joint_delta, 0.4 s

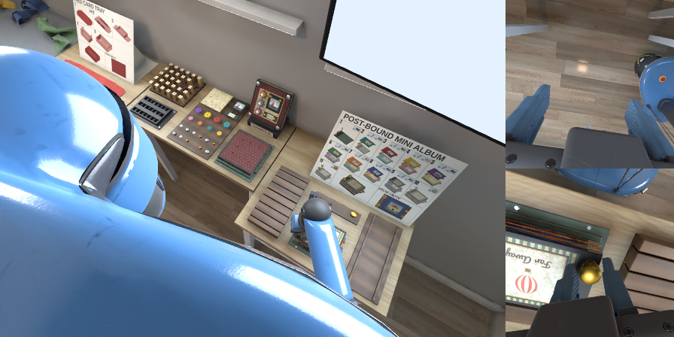R joints -39 -1 92 0 -91 -168, 352 4 78, -1 0 -100, -46 89 0, 31. L joints 70 27 76 0 -103 -70, 258 698 200, 0 0 -100, 0 -100 0, 94. Torso joints 831. Base. Camera 85 35 938, 40 25 -88, 54 -84 0

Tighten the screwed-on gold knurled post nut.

R500500500500500501469 B500500500
